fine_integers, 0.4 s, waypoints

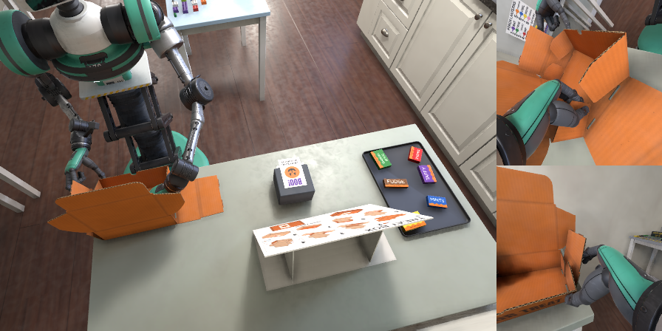R 450 -119 80, 69 28 -66, 66 -61 43, 81, tips 15 0 125, 23 96 126, 6 95 125, -10 40 66, -21 39 59. L 583 102 28, 29 -9 -95, 31 95 0, 0, tips 26 -44 122, 23 -55 125, 6 -44 120, -10 -43 55, -22 -42 51. Base. Camera 1029 304 927, -50 11 -86, 28 96 -4
44987,-11950,7997,24381,13419,12450,8057,1454,-26,12454,2307,9577,12565,588,9485,12521,-985,4030,6572,-2142,3894,5928,58346,10227,2813,4375,27960,-686,0,2575,-4377,12190,2291,-5507,12547,572,-4353,12011,-986,-4323,5509,-2179,-4166,5068,0,0,0

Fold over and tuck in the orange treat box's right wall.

45896,-10963,8597,24134,13504,11048,1946,1706,3826,12068,2270,7579,12641,585,7584,12326,-980,4025,6044,-1992,3899,5404,57949,10524,970,4303,28125,-697,0,2125,-7482,10411,1908,-3447,11563,414,-3495,11447,-998,-4241,5623,-2107,-4075,5165,12,26,8
